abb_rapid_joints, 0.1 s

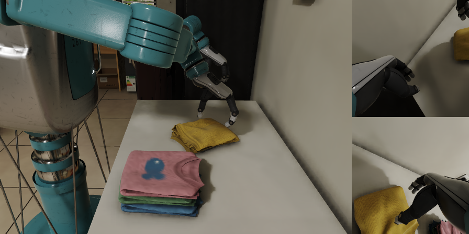R joints 86 12 -101 93 42 -93 116, 528 -50 817, 0 0 -100, 87 -50 0, 76, tips 15 -5 124, 21 87 125, 4 85 125. L joints 39 32 -29 107 30 -80 22, 550 206 837, 0 0 -100, -97 23 0, 24, tips 15 -27 124, 21 -66 125, 4 -66 125. Torso joints 259. Base. Camera 421 -729 1152, -2 90 -44, 100 2 0
T_ROB_R: MoveAbsJ [86.1,12.1,-101.1,92.7,42.0,-92.9,116.3], vmax, fine, tool0;
T_ROB_R: g_MoveTo 76.1;
T_ROB_R: Set_thumb [15.4,-4.9,124.2];
T_ROB_R: Set_index [20.9,87.4,125.4];
T_ROB_R: Set_middle [4.2,84.9,125.2];
T_ROB_L: MoveAbsJ [38.6,31.9,-29.2,107.0,30.1,-79.5,22.0], vmax, fine, tool0;
T_ROB_L: g_MoveTo 24.0;
T_ROB_L: Set_thumb [15.2,-27.1,124.3];
T_ROB_L: Set_index [20.9,-66.5,125.4];
T_ROB_L: Set_middle [3.7,-65.8,124.8];
Set_torso [258.7];
Set_base [0.0,0.0,0.0];

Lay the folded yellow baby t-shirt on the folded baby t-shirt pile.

T_ROB_R: MoveAbsJ [87.0,14.7,-102.1,94.5,40.5,-87.7,110.3], vmax, fine, tool0;
T_ROB_R: g_MoveTo 56.9;
T_ROB_R: Set_thumb [15.4,6.3,124.2];
T_ROB_R: Set_index [20.9,75.4,125.3];
T_ROB_R: Set_middle [4.2,72.8,125.2];
T_ROB_L: MoveAbsJ [38.7,31.2,-29.6,107.0,29.2,-80.2,22.8], vmax, fine, tool0;
T_ROB_L: g_MoveTo 24.1;
T_ROB_L: Set_thumb [15.2,-27.5,124.4];
